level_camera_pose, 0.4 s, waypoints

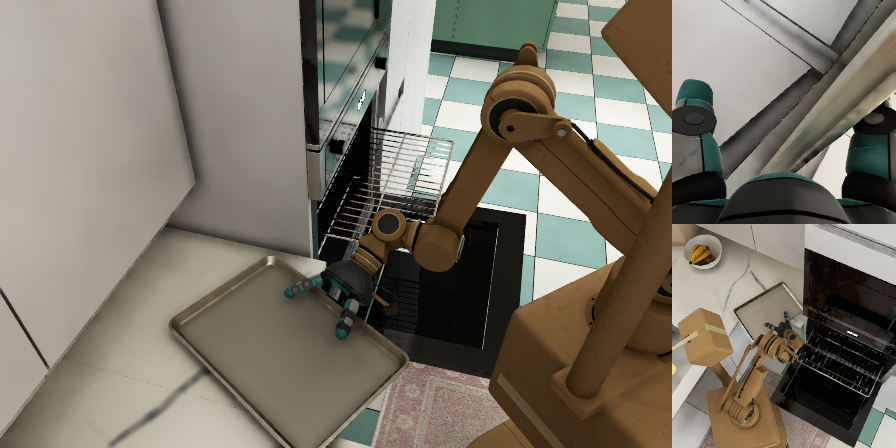R -24 880 693, -61 48 -62, -34 -87 -34, 133, tips 0 -81 120, 70 40 120, -70 40 120. Camera 874, 0 68 74, 100 0 0
R494720423439548438466413466133t500500500i500500500m500500500

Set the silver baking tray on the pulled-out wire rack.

R492722421439548438466413466133
